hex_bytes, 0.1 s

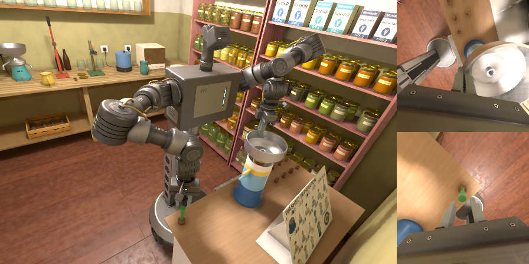R 12 692 529, 0 100 0, -100 0 -3, 34. L 334 487 779, 0 100 0, 7 0 -100, 2. Base. Camera 1685, 6 55 83, 99 -11 0

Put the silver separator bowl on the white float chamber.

800800800800800800B1B80080084C800800800FFF800800800
